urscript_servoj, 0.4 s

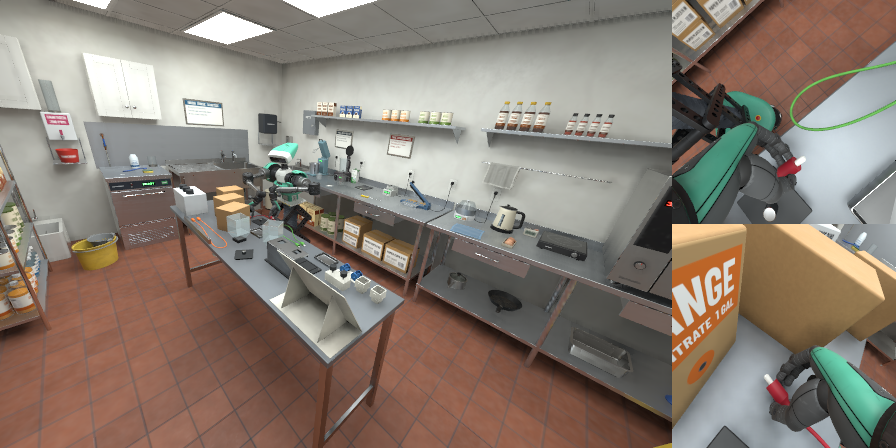R joints 93 -7 -99 78 -113 106 -20, 459 100 882, 14 16 -98, 31 -94 -11, 31, tips 15 24 125, 24 70 126, 6 70 125, -10 40 66, -21 39 60. L joints 126 81 -124 134 -95 88 48, 378 309 929, 61 6 -79, 79 -12 60, 16, tips 15 -31 124, 24 -62 126, 7 -62 124, -10 -43 56, -22 -42 51. Torso joints 244. Base. Camera 1372 1922 1679, -68 -62 -38, -70 71 9
servoj([1.6218, -0.1196, -1.7301, 1.3653, -1.9645, 1.8460, -0.3418]) # right
rq_move(173) # right
set_thumb([0.015, 0.024, 0.125]) # right
set_index([0.024, 0.070, 0.126]) # right
set_middle([0.006, 0.070, 0.125]) # right
set_ring([-0.010, 0.040, 0.066]) # right
set_little([-0.021, 0.039, 0.060]) # right
servoj([2.2065, 1.4207, -2.1619, 2.3390, -1.6630, 1.5428, 0.8409]) # left
rq_move(212) # left
set_thumb([0.015, -0.031, 0.124]) # left
set_index([0.024, -0.062, 0.126]) # left
set_middle([0.007, -0.062, 0.124]) # left
set_ring([-0.010, -0.043, 0.056]) # left
set_little([-0.022, -0.042, 0.051]) # left
set_torso([0.244])
set_base([0.000, 0.000, 0.0000])

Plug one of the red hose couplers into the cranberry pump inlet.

servoj([1.5767, -0.1180, -1.7055, 1.3572, -2.0179, 1.8635, -0.3543]) # right
set_middle([0.006, 0.069, 0.125]) # right
servoj([2.2057, 1.4205, -2.1623, 2.3366, -1.6627, 1.5415, 0.8392]) # left
rq_move(252) # left
set_thumb([0.018, -0.052, 0.117]) # left
set_index([0.022, -0.051, 0.123]) # left
set_middle([0.006, -0.051, 0.120]) # left
set_ring([-0.010, -0.042, 0.056]) # left
set_little([-0.021, -0.041, 0.051]) # left
set_base([0.000, 0.000, -0.0001])
